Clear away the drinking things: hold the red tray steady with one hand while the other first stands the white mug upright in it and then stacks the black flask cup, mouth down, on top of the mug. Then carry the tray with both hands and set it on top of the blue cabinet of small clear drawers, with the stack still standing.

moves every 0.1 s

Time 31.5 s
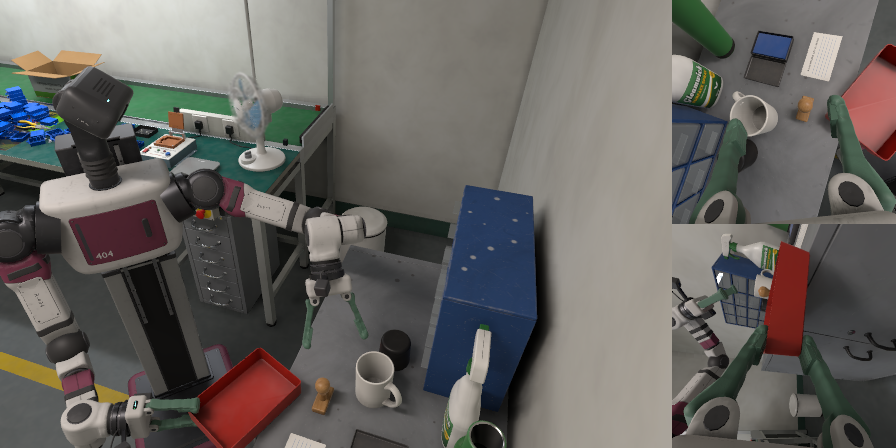C536 R427714375598510515490600499036e340714416 L501679391514580441403501478100e487667474

L542521502498483501500
L535522501499486501500
L524518501499491500500
L513513501499495500500
L504506501500498500500
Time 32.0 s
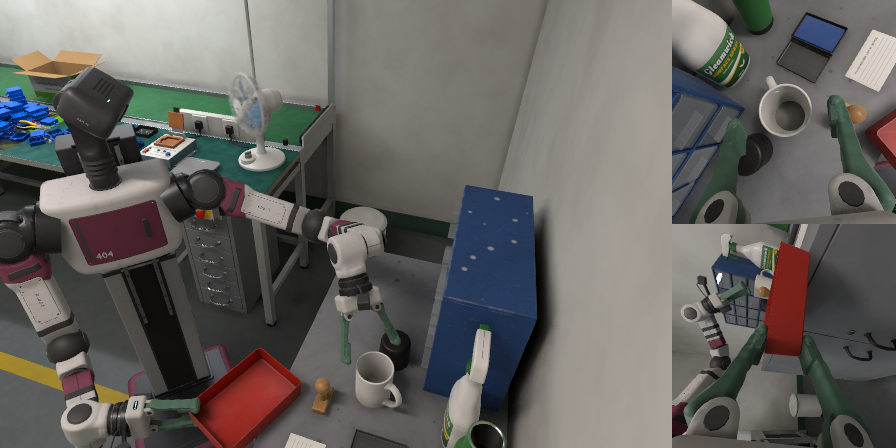C536 R427714375598510515490599499036e340714416 L517688392525579444409498458100e486669475

L500501500
hold
hold
hold
L501506497
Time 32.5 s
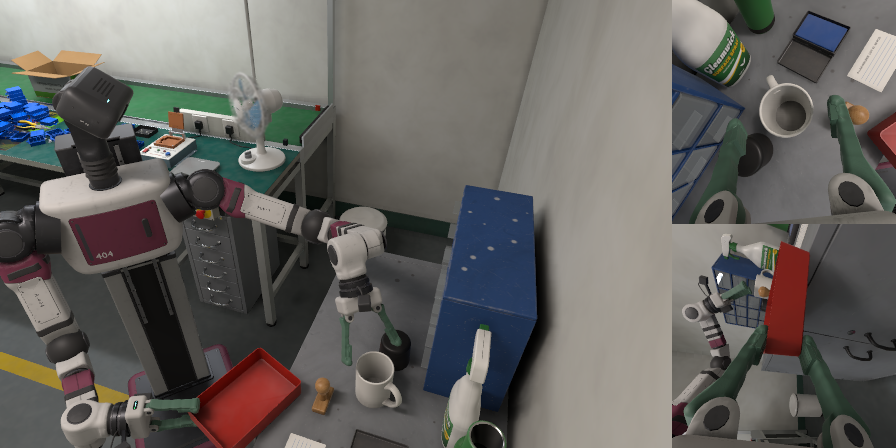C536 R427714375598510515490600499036e340714416 L517689392525579444410498457100e486670475

L502513494
L503516491
L505517489
L505515490
L503511492
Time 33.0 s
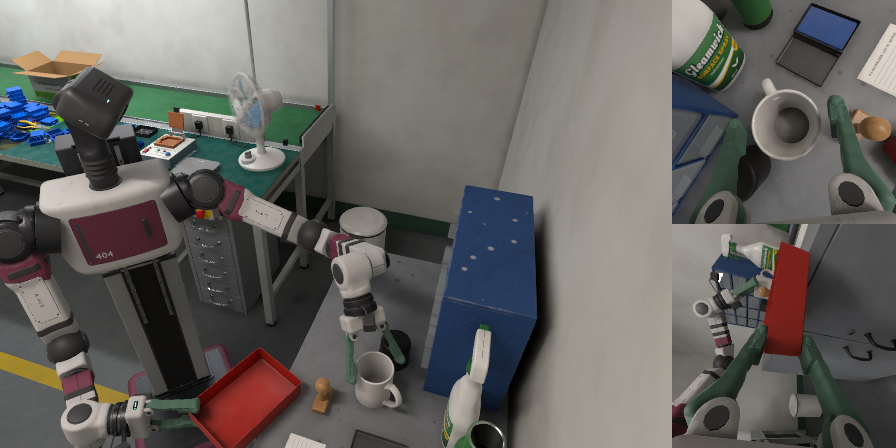C536 R427714375598510514490599499036e340714416 L519698386525579444410498457100e484674470

L501506496
hold
hold
L500499501500499500460
L500500500500499500460
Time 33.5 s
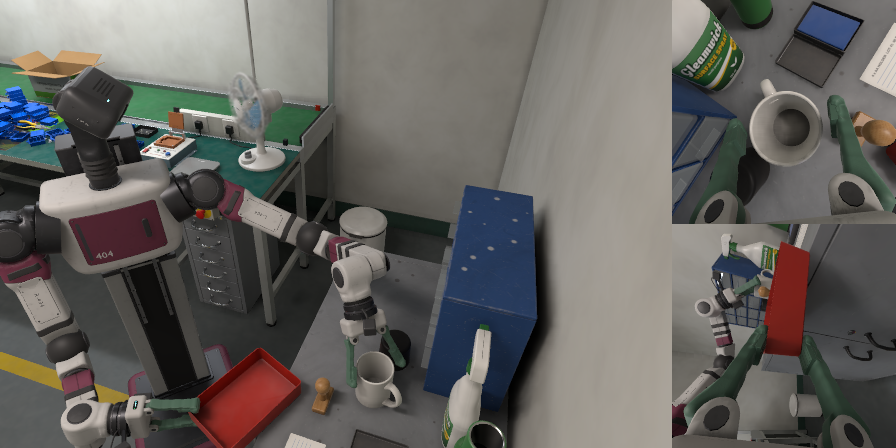C536 R427714375598510515490600499036e340714416 L520699386526579444410498456100e483675469

L500500500500500500460
hold
hold
L500499500500500500460
L500499500500500500460
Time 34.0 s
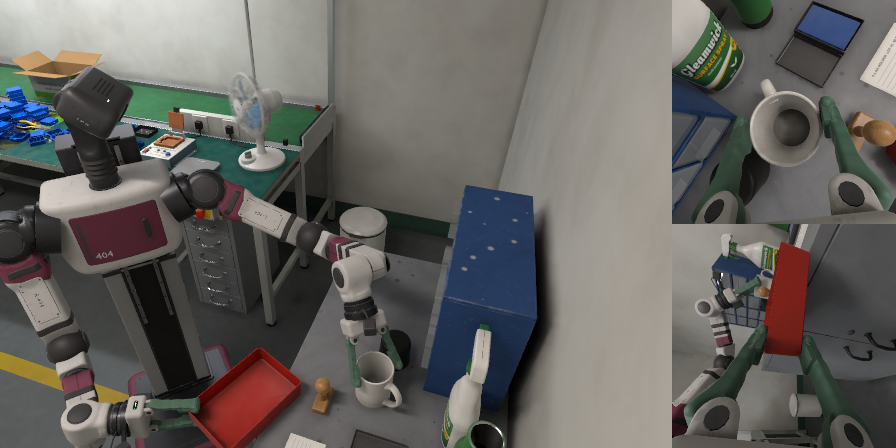C536 R427714375598510515490600499036e340714416 L520699386525579444410498457082e483674469

L500500500500500499460
L500500500500500499490
L500500500500500500490
L500500500500500500490
hold
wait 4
